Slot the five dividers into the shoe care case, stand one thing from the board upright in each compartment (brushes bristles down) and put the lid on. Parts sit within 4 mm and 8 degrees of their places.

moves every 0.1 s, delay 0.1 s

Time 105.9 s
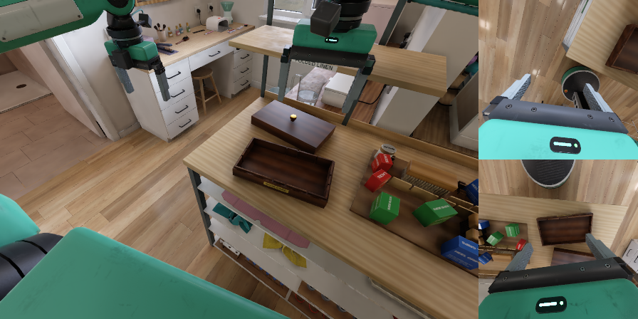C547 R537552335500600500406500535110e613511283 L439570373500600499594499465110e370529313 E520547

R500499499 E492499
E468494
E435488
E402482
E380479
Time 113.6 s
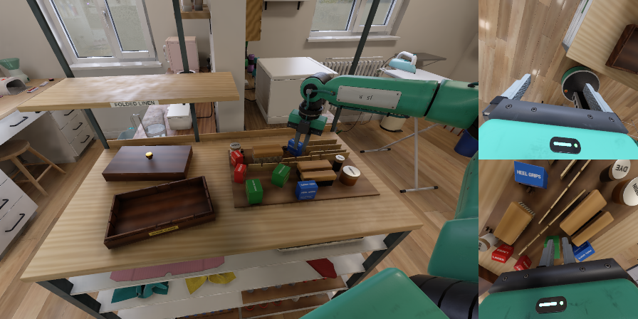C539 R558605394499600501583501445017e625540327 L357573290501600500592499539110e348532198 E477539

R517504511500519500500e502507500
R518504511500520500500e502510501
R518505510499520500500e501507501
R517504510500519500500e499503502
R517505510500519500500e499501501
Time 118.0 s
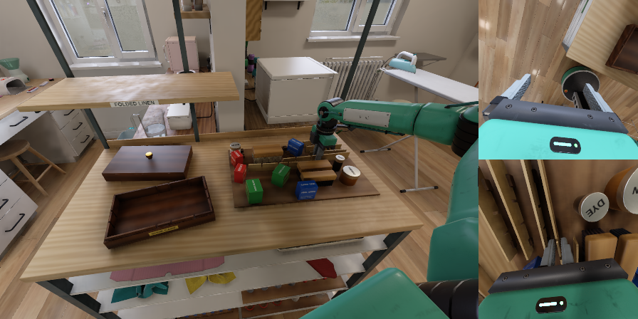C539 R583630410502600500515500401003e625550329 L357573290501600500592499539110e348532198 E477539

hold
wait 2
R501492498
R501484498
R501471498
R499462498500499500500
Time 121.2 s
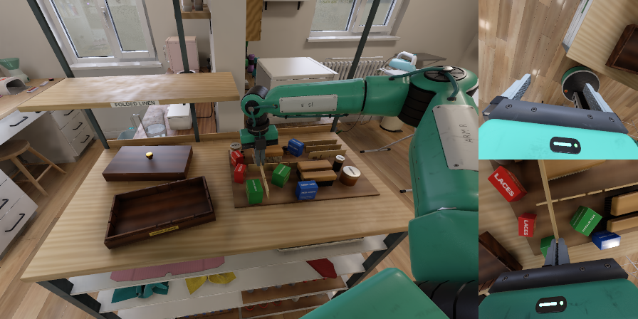C539 R518610376513599498598487515003e596538345 L357574290501600500592499539110e348532198 E477539

R474499486500481500500
R473499486500481500500
R473499487500481501500
R473499487500480501500
R474499487501480500500
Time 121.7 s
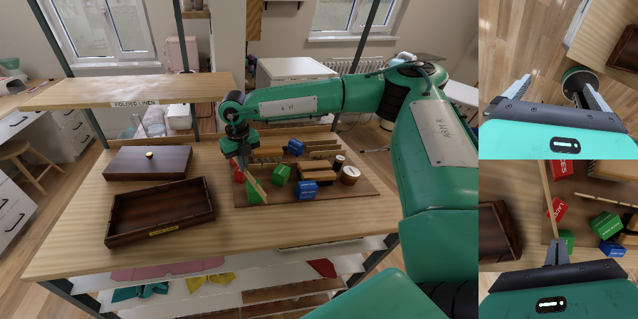C539 R503609370513599502587488548003e585537349 L357573290501600500592499539110e348532198 E477539

R474499486501481500500e475496505
R474498486501481501500
R474498486501480501500
R473499487501480501500
R473499487501481500500
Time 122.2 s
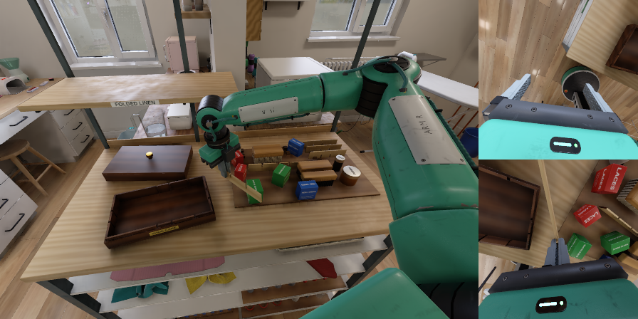C539 R489609363511599508564487575003e573536351 L357573290501600500592499539110e348532198 E477539

R473498487501481500500
R473498486501481501500
R474498486502480501500
R474498486502480501500e475496500
R474498487502481501500e476497500
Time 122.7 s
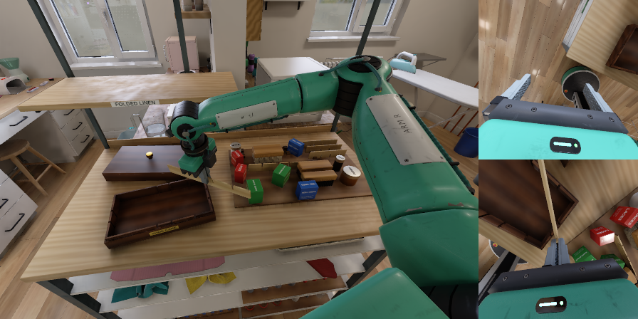C539 R474609356507599514534484593003e561535352 L357573290501600500592499539110e348531198 E477539

R473498487502481501500
R473499486502481501500
R473500486502480501500
R474501486502481501500
R474502486502481502500
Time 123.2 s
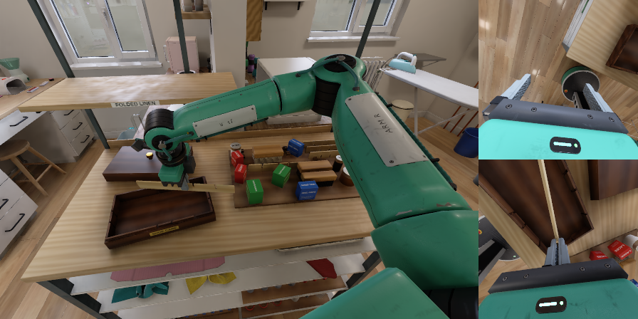C539 R459609349501598518500482598003e549536351 L357574290501600500592499539110e349532198 E477539

R474503486502482502500
R475506486502484501500
R477509488501487501500
R483513490501491501500
R490515494501494501500e485507498
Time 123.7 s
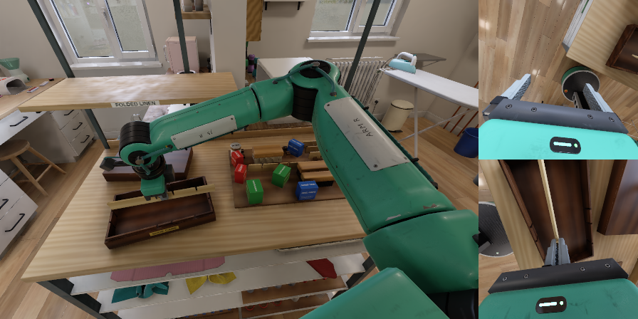C539 R446612343494598520473479594003e538539351 L357574290501600500592499539110e349532198 E477539

R496513496
R500509498
R501505499
hold
R501500500
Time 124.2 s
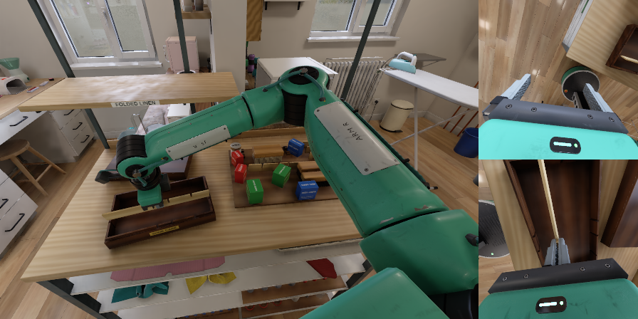C539 R444618341493598521470478593003e536541350 L357573290501600500592499539110e349532198 E477539

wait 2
R502499499
hold
R501501500499500499500
R500503502
R500505502499500499500
R501504501499500500500
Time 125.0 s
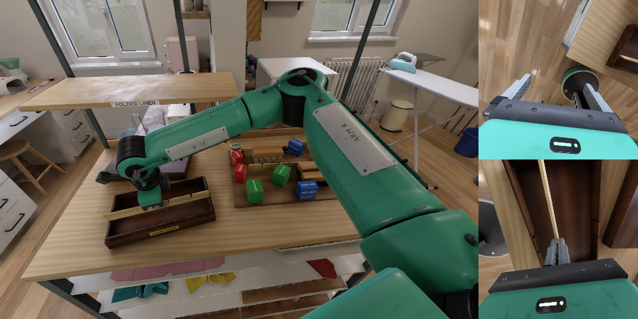C539 R443619342494598520470479593003e535542350 L357573290501600500592499539110e349532198 E477539

R501502500
R501501500
R501502499
R502502498
R502502497
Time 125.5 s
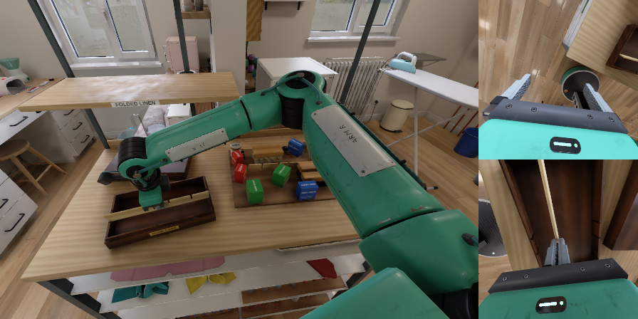C539 R443620342494598519470480593003e535542351 L357573290501600500592499539110e348532198 E477539

R503503497
R503503496
R502502497497500499500
R501500499494499499500
R500500500491500498500
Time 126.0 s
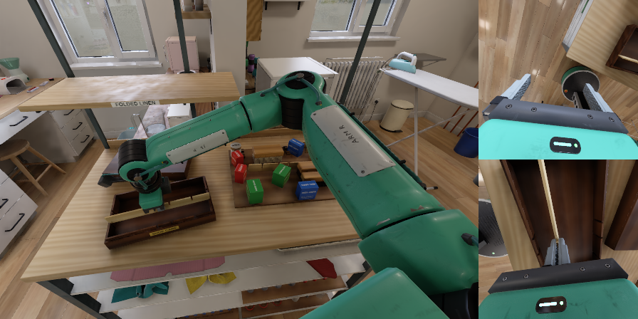C539 R444621341495598517470482594003e536544351 L357574290501600500592499539110e349531198 E477539

R500500501490500497500
R500500502490500497500
R500500502491500497500
R501500502493500498500
hold
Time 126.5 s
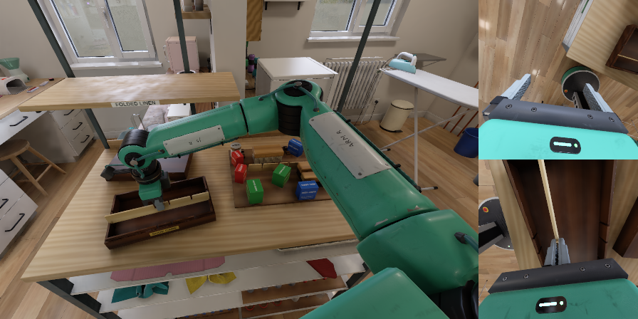C539 R443622342500600499469501595003e535549351 L357573290501600500592499539110e349532198 E477539

R501500501
hold
hold
R500500500501500501500
R499500499503500502500
R499500499503500503500
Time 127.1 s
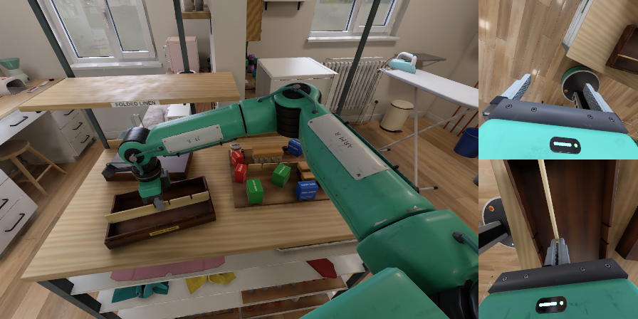C539 R443622342500600498469502595003e535549351 L357573290501600500592499539110e349532198 E477539

R500500499502500503500
R503500500
R505500501
R505500501
R503502500501500499500
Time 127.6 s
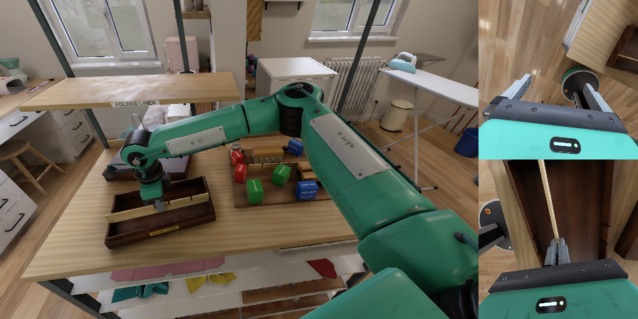C539 R444623342497600500469499595003e537549352 L357573290501600500592499539110e349532198 E477539

R501503500501500498500
R501505500
R501505500500500499500
R502505500
R501505500
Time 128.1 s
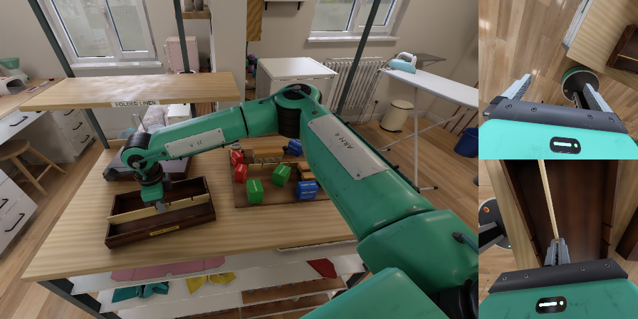C539 R444625342500600501469499595003e535550352 L357573290501600500592499539110e349532198 E477539

R502505500
R502505500
R502505500
R502505500
R501505500
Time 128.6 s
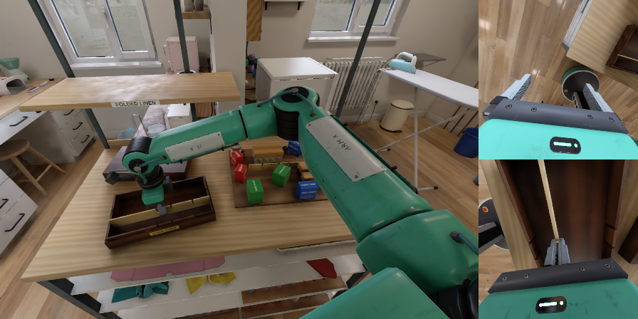C539 R444628342500600501469499595003e535551352 L357573290501600500592499539110e349532198 E477539

R501504500
R501503500
hold
hold
R501499500
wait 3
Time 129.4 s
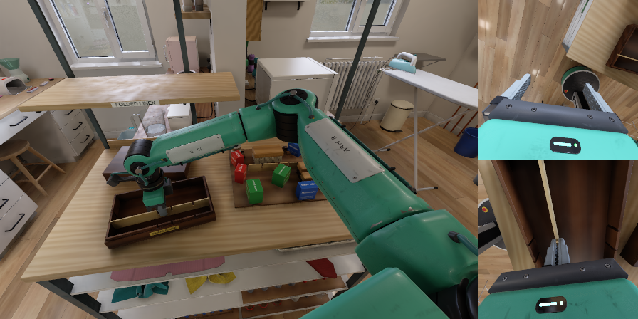C539 R443630342499600501469499595003e534552352 L357573290501600500592499539110e349532198 E477539

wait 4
R501499499500500500510
hold
hold
R501495499
R501488498
R504479499500502500500
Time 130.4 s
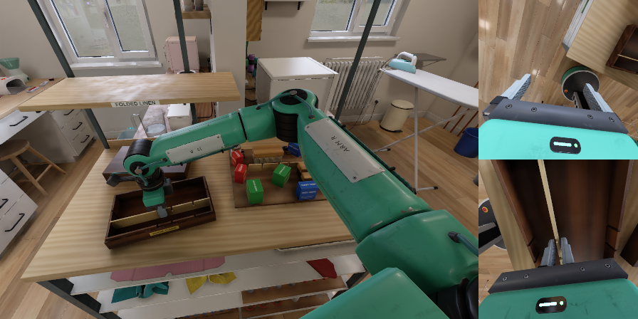C539 R443628342500600501469499595013e535551351 L357573290501600500592499539110e349532198 E477539

R507471502500505500500
R512471506500511500500
R517478508500516500500
R519485509500519500500
R520489510500519500500
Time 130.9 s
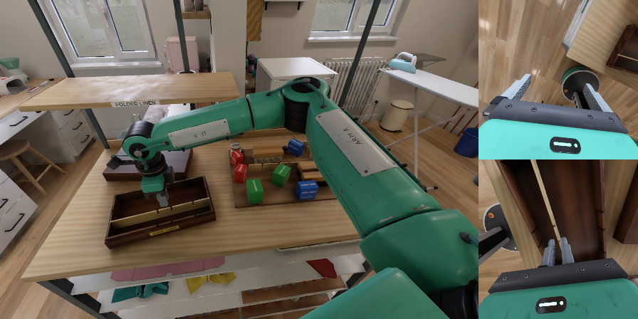C539 R449617345500600501487499599013e542544352 L357573290501600500592499539110e349532198 E477539

R521491510500520500500
R522493510500520500500
R522494510500520500500
R522495510500519500503
R522497510500519500500
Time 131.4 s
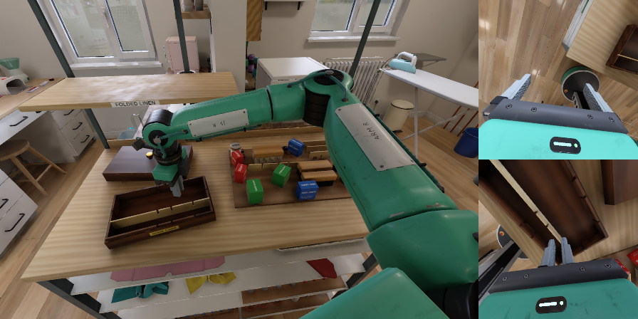C539 R459613350499600501522499597015e553542353 L357573290501600500592499539110e348532198 E477539

R522498511500520500500
R522499511500520500500e517495499
R522499510500520500500e517496499
R522499510499520500500
R522499510499519500500
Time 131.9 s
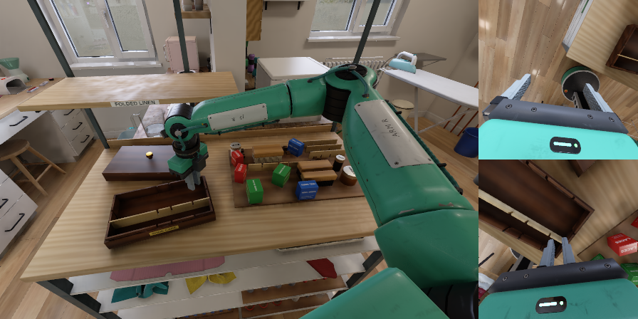C539 R470612356500600501555499583016e563540353 L357573290501600500592499539110e348531198 E477539

R522499510500519500500
R522499510500520500503
R522499511500520500500
R522500510500519499500
R522499510500519499500
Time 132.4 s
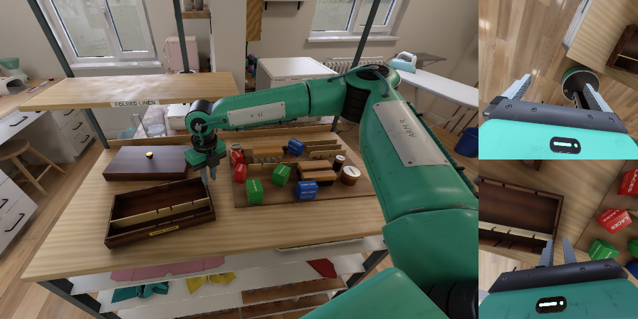C539 R481612362500600501581500559019e573540352 L357573290501600500592499539110e348532198 E477539

R522499510500520500500
R522499510500520500500
R522499511500520500503
R522499511500520500500e515498496
R522499511500520500500e514498496
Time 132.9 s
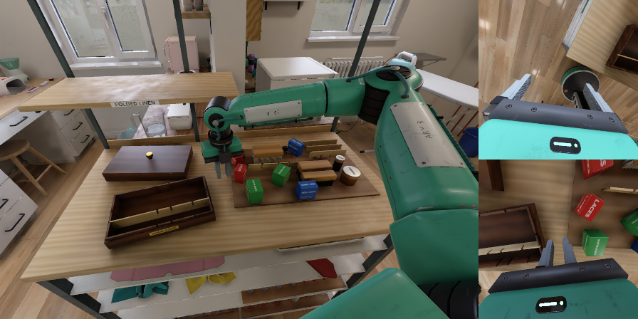C539 R491612368500600501596500526022e583539350 L357573290501600500592499539110e348532198 E477539

R522499510500519500500e514499496
R522500510500519500500
R522500510500520500500
R522499510500520500500
R522499510500520500500
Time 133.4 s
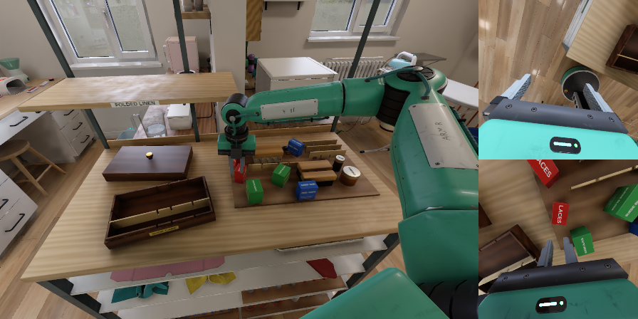C539 R502612373500600501600500491022e592540347 L357574290501600500592499539110e348532198 E477539

R521499510500519500500
R521499511500519500500
R522499511500520500500
R522500510500520500500
R522500510500519500500
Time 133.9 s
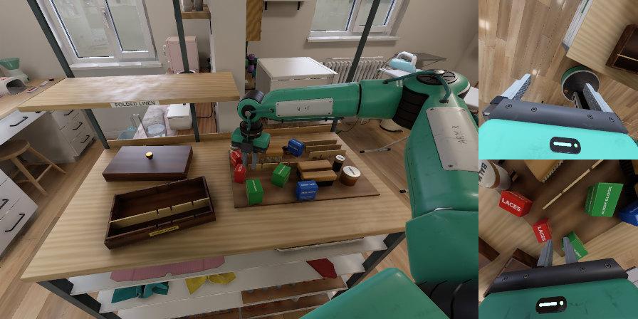C539 R513612379500600501590500456022e600541344 L357574290501600500592499539110e348532198 E477539

R521499510500519500500e509498495
R522499510500520500500
R521499510500520500500
R522500511499520500500
R521500511499519499500
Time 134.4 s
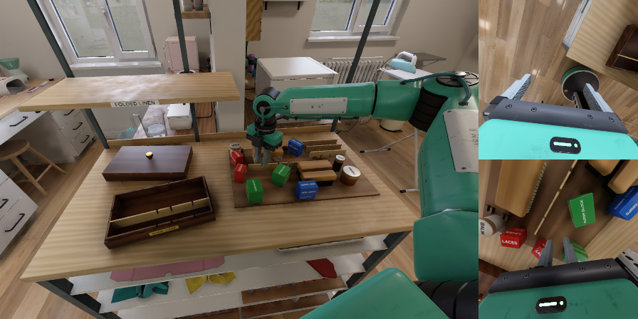C539 R524612385500600500569500428022e606541341 L357573290501600500592499539110e348532198 E477539

R521500510500519499500
R521499510501520500500
R522499510500520500500
R522500510500519500500
R521501510500519500500
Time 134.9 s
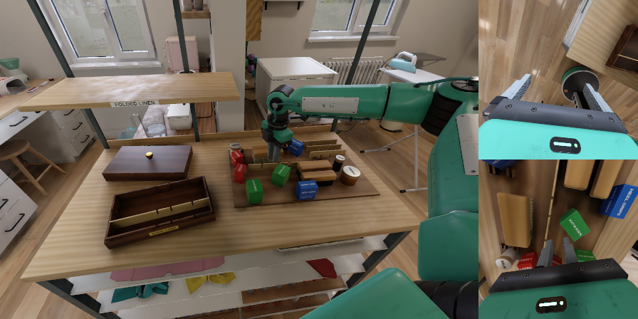C539 R535612391500600500539500408022e612542338 L357573290501600500592499539110e348532198 E477539

R519501510500517500500
R517500509500515500500
R516501508500512500500e503499498
R518502508500510500500
R515503507500507500500
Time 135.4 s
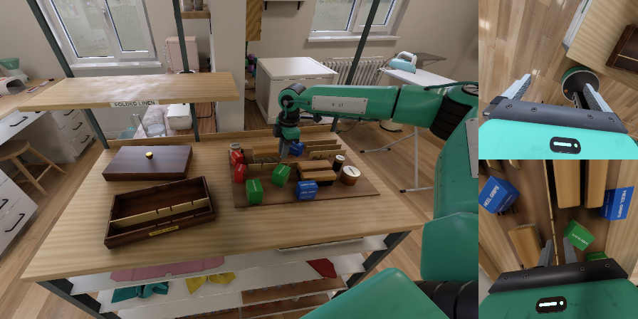C539 R544614396500600500513500401022e615543336 L357573290501600500592499539110e348532198 E477539

R509505504
R503504501
hold
hold
R501500499
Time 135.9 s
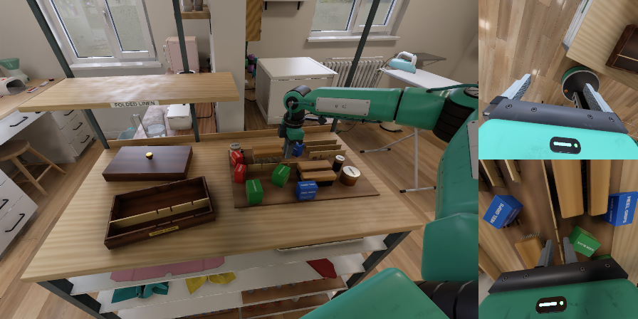C539 R548616398500600500509500400022e616544335 L357574290501600500592499539110e348532198 E477539

R501504499501501500500
R501510499
R500519500501500499500
R500525501501500499500
R500525501
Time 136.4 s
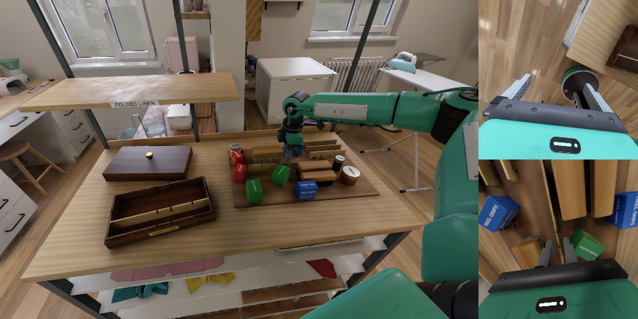C539 R548623398501600501508501400022e615546336 L357574290501600500592499539110e348532198 E477539

R501521500
R501514499
R501509498
hold
R500501499
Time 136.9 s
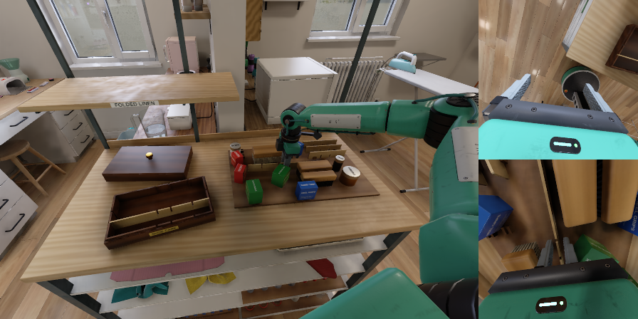C539 R548630398501600501508501400022e614549337 L357574290501600500592499539110e348532198 E477539

hold
R501499499500500500478
R501499499
hold
hold
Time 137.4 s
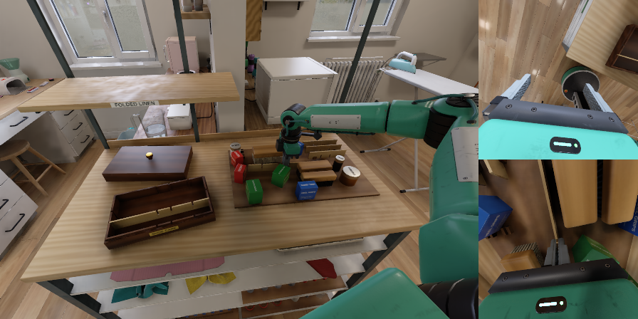C539 R548630398501600501508501400003e614549337 L357574290501600500592499539110e348532198 E477539

hold
hold
R501492499
R501483499
R501471500501499501500e501487497
R499463500501498501500e500484497
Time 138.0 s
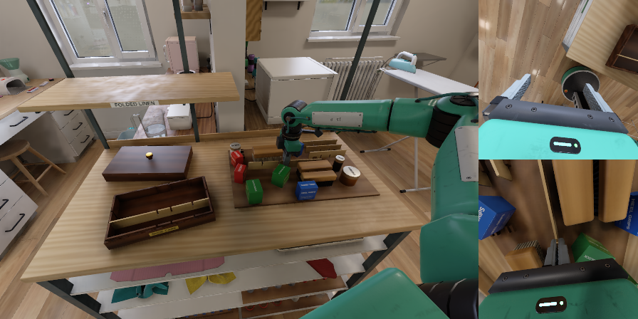C539 R548624398501600502508501400003e615546336 L357573290501600500592499539110e348532198 E477539

R491461496501493500500e498487499
R483467490501488500500
R479480488500484500500
R479490488500482500500
R480496488500480499500
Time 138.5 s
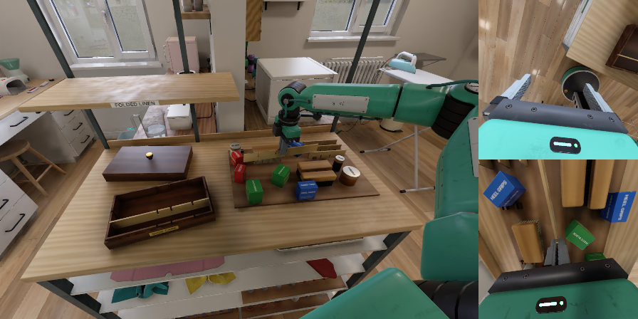C539 R540611395500600502530502405003e614542337 L357574290501600500592499539110e348532198 E477539

R480497488500480499500
R480497487499480500500
R480498487499481500500
R480499488500481499500e486495507
R480500488500481499500
